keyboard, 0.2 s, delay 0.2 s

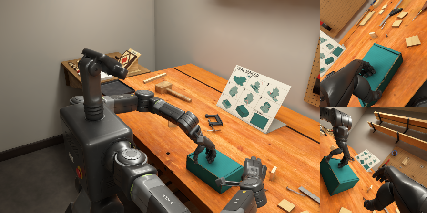R 325 742 861, 18 82 55, 26 -58 78, 70, tips 15 4 124, 21 89 125, 4 89 126, -13 90 121, -28 91 109. L 193 838 1071, -13 99 -3, -95 -14 -28, 51, tips 15 -14 124, 21 -79 125, 4 -80 125, -13 -81 122, -27 -83 109. Base. Camera 934, 0 46 89, 100 0 0

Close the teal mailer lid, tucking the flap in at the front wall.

L> a23 r26 w6 z45 thumb 0 10 -1 index 0 -5 0 middle 0 -10 0 ring 0 -7 0 little -1 -9 -4
